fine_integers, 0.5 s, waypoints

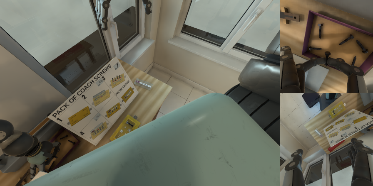R 460 -151 533, 1 0 -100, 0 100 0, 126, tips 0 -75 145, 23 74 147, 0 74 147, -23 74 147. L 303 367 47, -14 13 -98, 69 -70 -19, 1, tips 0 11 129, 23 -95 135, 0 -8 131, -23 -94 137. Camera 114 -27 710, 44 -22 -87, -44 -90 0
45951,-15117,53344,21,31340,35,12610,0,-7531,14509,2303,7363,14674,0,7363,14674,-2303,7363,14674,30329,36668,4744,-27413,-11324,1151,149,0,1145,12880,2303,-9547,13536,0,-774,13056,-2303,-9379,13663

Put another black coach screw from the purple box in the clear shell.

45941,-15152,53337,16,31339,49,12610,0,-7528,14510,2303,7360,14675,0,7360,14675,-2303,7360,14675,31050,31045,22717,-27265,-9180,2355,0,0,969,12743,2303,-9743,13404,0,-443,12858,-2303,-9600,13485
